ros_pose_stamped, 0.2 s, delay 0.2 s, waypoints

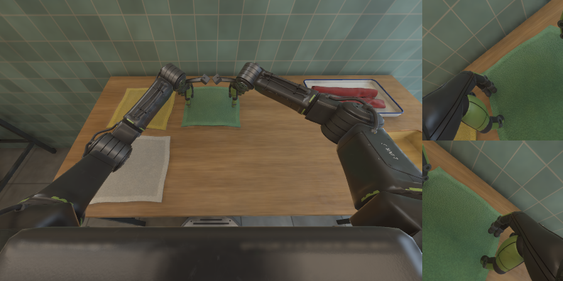R 635 -101 43, 1 3 -100, 100 0 1, 47, tips 15 16 124, 24 77 125, 6 78 125, -10 41 66, -21 39 59. L 639 98 38, 0 -4 -100, -100 0 0, 47, tips 15 -16 124, 24 -78 125, 6 -78 125, -10 -40 66, -22 -39 60. Base. Head 0 57. Camera 94 0 540, 54 0 -84, 0 -100 0
right_pose: {position: {x: 0.6347, y: -0.1012, z: 0.0429}, orientation: {x: -0.706, y: -0.708, z: -0.011, w: 0.007}}
right_gripper: {position: 0.0469}
right_thumb: {thumb_x: 0.0148, thumb_y: 0.0158, thumb_z: 0.1243}
right_index: {index_x: 0.0240, index_y: 0.0772, index_z: 0.1253}
right_middle: {middle_x: 0.0061, middle_y: 0.0782, middle_z: 0.1255}
right_ring: {ring_x: -0.0096, ring_y: 0.0406, ring_z: 0.0658}
right_little: {little_x: -0.0213, little_y: 0.0387, little_z: 0.0594}
left_pose: {position: {x: 0.6385, y: 0.0981, z: 0.0375}, orientation: {x: 0.707, y: -0.707, z: 0.014, w: 0.013}}
left_gripper: {position: 0.0468}
left_thumb: {thumb_x: 0.0145, thumb_y: -0.0161, thumb_z: 0.1244}
left_index: {index_x: 0.0239, index_y: -0.0781, index_z: 0.1254}
left_middle: {middle_x: 0.0065, middle_y: -0.0777, middle_z: 0.1252}
left_ring: {ring_x: -0.0097, ring_y: -0.0399, ring_z: 0.0659}
left_little: {little_x: -0.0216, little_y: -0.0394, little_z: 0.0597}
base: {forward: 0.0000, left: 0.0000, turn_left: 0.000}
head: {pan: -0.002, tilt: 0.999}

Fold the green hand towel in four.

right_pose: {position: {x: 0.6350, y: -0.1018, z: 0.0354}, orientation: {x: -0.706, y: -0.708, z: -0.013, w: 0.006}}
right_gripper: {position: 0.0473}
right_thumb: {thumb_x: 0.0150, thumb_y: 0.0153, thumb_z: 0.1243}
right_index: {index_x: 0.0240, index_y: 0.0773, index_z: 0.1253}
right_middle: {middle_x: 0.0061, middle_y: 0.0783, middle_z: 0.1254}
right_ring: {ring_x: -0.0097, ring_y: 0.0406, ring_z: 0.0659}
right_little: {little_x: -0.0210, little_y: 0.0386, little_z: 0.0593}
left_pose: {position: {x: 0.6389, y: 0.0979, z: 0.0301}, orientation: {x: 0.706, y: -0.708, z: 0.018, w: 0.010}}
left_gripper: {position: 0.0469}
left_thumb: {thumb_x: 0.0146, thumb_y: -0.0159, thumb_z: 0.1244}
left_index: {index_x: 0.0238, index_y: -0.0782, index_z: 0.1254}
left_middle: {middle_x: 0.0064, middle_y: -0.0776, middle_z: 0.1252}
left_ring: {ring_x: -0.0097, ring_y: -0.0398, ring_z: 0.0658}
left_little: {little_x: -0.0214, little_y: -0.0394, little_z: 0.0598}
base: {forward: -0.0001, left: 0.0007, turn_left: 0.000}
head: {pan: -0.010, tilt: 0.996}
